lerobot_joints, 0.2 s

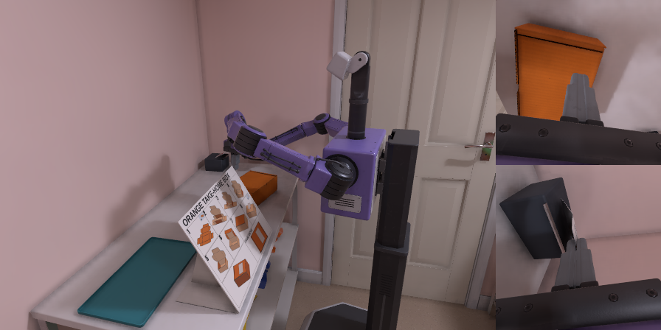R joints 99 48 55 75 -28 29 34, 782 -351 116, 99 2 -17, 17 1 99, 0. L joints 115 15 73 76 -35 -102 -4, 553 25 177, 7 -1 -100, 100 -4 7, 0. Torso joints 707. Base. Camera -133 1180 671, 45 -83 -34, -89 -46 -4
{"right_j1.pos": 98.8, "right_j2.pos": 47.5, "right_j3.pos": 55.0, "right_j4.pos": 74.6, "right_j5.pos": -28.2, "right_j6.pos": 29.1, "right_j7.pos": 34.1, "right_grip.pos": 0, "left_j1.pos": 115.4, "left_j2.pos": 14.8, "left_j3.pos": 73.2, "left_j4.pos": 75.8, "left_j5.pos": -35.1, "left_j6.pos": -101.8, "left_j7.pos": -3.7, "left_grip.pos": 0, "t1.pos": 706.8, "forward.pos": 0.0, "left.pos": 0.0, "turn_left.pos": 0.0}

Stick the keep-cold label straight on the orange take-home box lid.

{"right_j1.pos": 102.7, "right_j2.pos": 49.7, "right_j3.pos": 52.9, "right_j4.pos": 78.6, "right_j5.pos": -25.0, "right_j6.pos": 29.3, "right_j7.pos": 31.1, "right_grip.pos": 0, "left_j1.pos": 115.3, "left_j2.pos": 14.7, "left_j3.pos": 73.2, "left_j4.pos": 75.6, "left_j5.pos": -35.2, "left_j6.pos": -101.9, "left_j7.pos": -3.8, "left_grip.pos": 0, "t1.pos": 706.7, "forward.pos": 0.0, "left.pos": 0.0, "turn_left.pos": 0.0}
